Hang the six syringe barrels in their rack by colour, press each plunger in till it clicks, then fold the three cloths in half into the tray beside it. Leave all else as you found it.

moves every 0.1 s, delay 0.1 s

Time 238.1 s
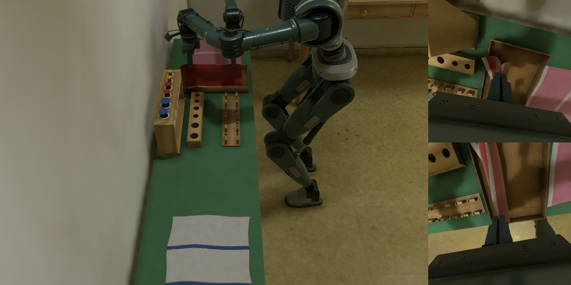C544 R510771651500600491503509600002e512715732 L466771653500600491503509600002e508710597

R501512511496500500500 L501511511496500501500
R501512511495500500500 L500512511496500500500
R500511511495500500500 L500512511495500500500
R500512511496501500500 L501511512495500501500
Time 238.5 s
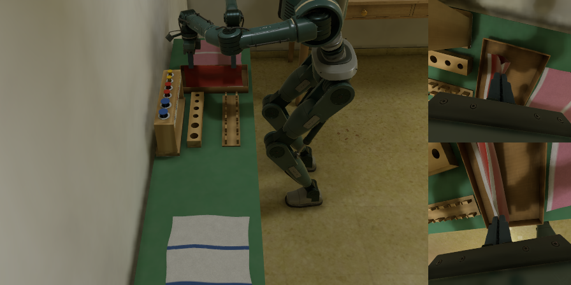C544 R510776655500599485503515599002e515719740 L466776657500599485503515599002e507712605

R501512511496500501500 L501511511496500501500e500502521
R501512511495500500500 L500511510496500500500e501501521
R501511511495500500500 L500511511496500500500
R500512511496500500500 L501512512496500501500
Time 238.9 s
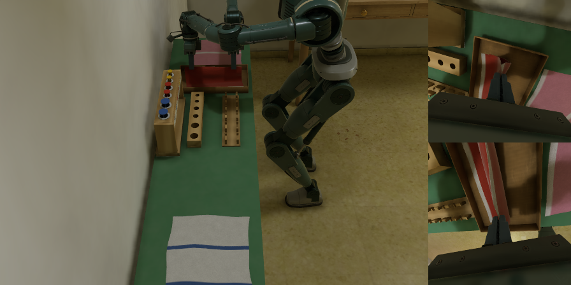C544 R510780659500598479503521598002e517722746 L466780661500598479503521598002e507712612

R501512510496500501500 L501512511496500501500
R501512510496500500500 L501512510497500500500
R501512511497500500500 L500512511497500500500
R500512511497500500500 L500512511497500501500
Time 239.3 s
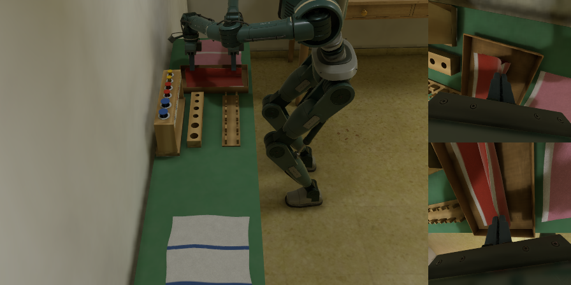C544 R511785664499596473503527596002e521725753 L466785666500596474503526596002e509715621

R500512510497500500500 L501512511497500501500
R500512510498500500500 L501511510
R500510508 L500510508499500500500
R501508507 L500509506
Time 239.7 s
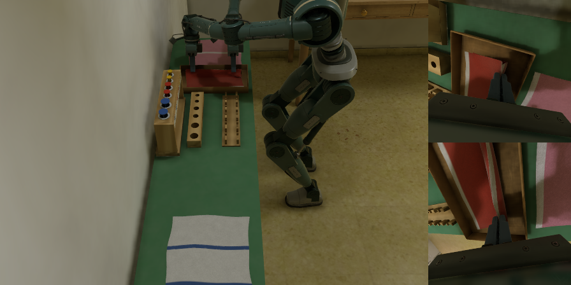C544 R510791669499595470503530595002e525728759 L466791671499595470503530595002e512719632

R501506505 L500506505
R500504504 L500504504
L500502502
hold
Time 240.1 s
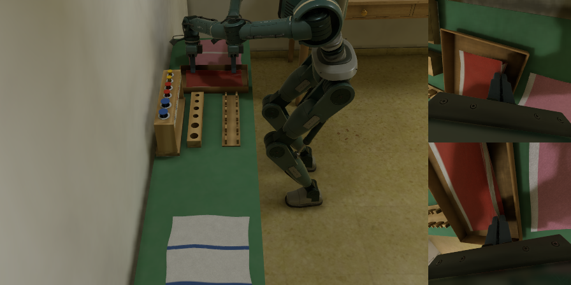C544 R511793671499595470503530595002e526728760 L466794673499595470503531595002e514720635

hold
R500500500499500500515 L500500500500500500515
hold
hold
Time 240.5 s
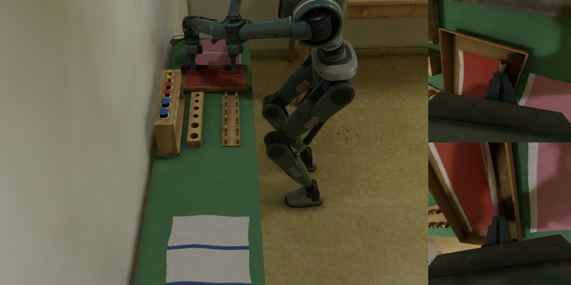C544 R511793671499595469503531595012e526728761 L466794673499595469503531595016e514720635

hold
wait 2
R500497501 L500497501
R500493502 L500493502
R500488503 L500488504
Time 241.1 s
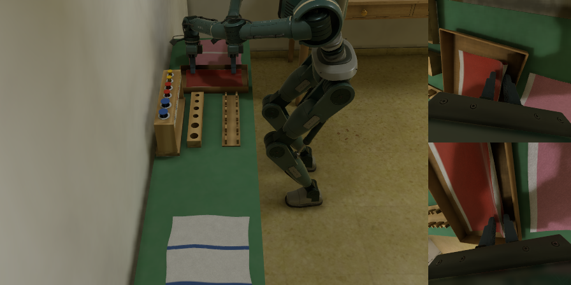C544 R511793671499595469503531595017e526728761 L466793673499595469503531595017e513720635

R500484505501500500504 L500484505500500500504
R501481507506500500500 L500481506505500500500
R501479508511500500512 L500479507510500499512
R500480506514500500500 L499480505514500499500
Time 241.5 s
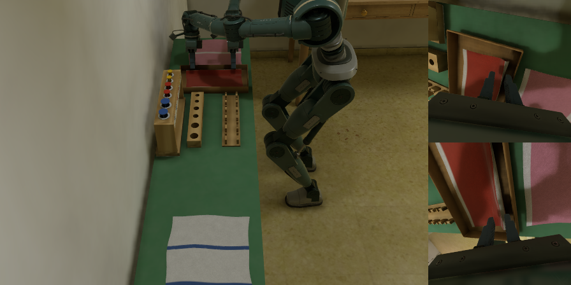C544 R511785674499597474503526596026e524723761 L466786676499597474503526596026e511716631

R500481506515500499512 L500481505515501499511e489490469
R500483506514500499500 L500483504513501499500
R500485504512500499504 L499484504511500499505
R500489503508500499500 L500488503508500499500
